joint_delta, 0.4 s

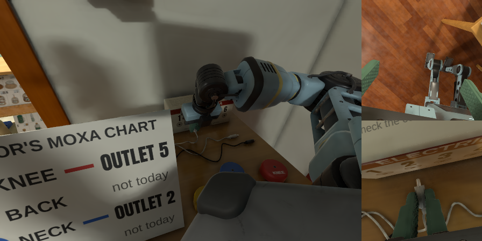R joints 126 92 -84 133 -106 90 -104, 418 -450 847, 30 -21 -93, -57 -82 0, 11. L joints 26 138 44 97 143 -105 38, 389 294 1154, 0 0 -100, 0 -100 0, 110. Torso joints 271. Base. Head -54 36. Camera 206 -71 1188, 47 -66 -58, -81 -58 0

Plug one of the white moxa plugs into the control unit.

R499496501497496502505489 B500500500
